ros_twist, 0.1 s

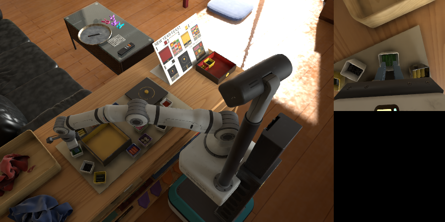R 599 521 59, 1 0 -100, 96 -28 1, 20. Base. Camera -212 643 1308, 42 -41 -81, -70 -71 0

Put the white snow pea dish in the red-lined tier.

twist: {linear: {x: -0.001, y: 0.000, z: -0.027}, angular: {x: 0.00, y: 0.00, z: 0.00}}
gripper: {position: 0.020}
cmd_vel: {linear: {x: 0.000, y: 0.000}, angular: {z: 0.00}}
